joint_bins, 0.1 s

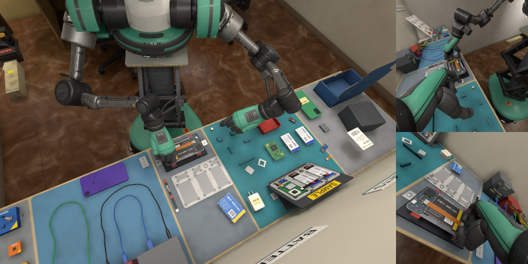R joints 57 20 -61 107 26 -84 46, 496 44 27, 0 0 -100, 93 36 0, 4, tips 17 33 106, 18 61 108, 6 43 74, -10 40 66, -21 39 60. L joints 32 55 -6 100 103 -102 -34, 410 286 107, -36 -15 -92, -37 93 -1, 49, tips 15 -3 124, 15 -90 125, 6 -44 74, -10 -40 66, -21 -39 60. Torso joints 213. Base. Camera 800 84 754, -47 9 -88, 9 99 6

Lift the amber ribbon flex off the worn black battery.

128 128 128 128 128 128 128 3 128 128 128 129 127 128 128 128 128 128 128 128 128 128 128 128 128 128 128 128 128 128 128 128 128 128 128 128 128 128 128 128 128 128 128 128 128 128 128 128 128 128
